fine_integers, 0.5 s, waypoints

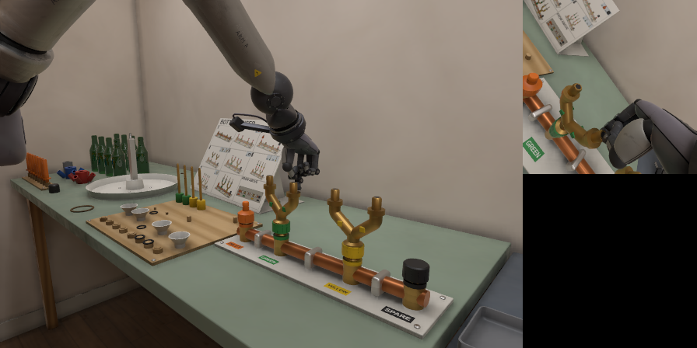R 508 -349 156, 0 0 -100, 100 8 0, 0, tips 17 37 68, 14 42 105, 5 37 62, -8 34 56. Base. Camera -16 -775 318, 69 70 -20, 71 -71 -1
50833,-34936,15628,21255,23110,-47,0,1747,3735,6787,1417,4171,10510,508,3690,6237,-843,3362,5567,0,0,0

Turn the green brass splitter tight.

46351,-30463,15563,21267,23125,-58,0,1741,3726,6779,1469,3811,10397,472,3637,6295,-875,3384,5520,0,-10,-1
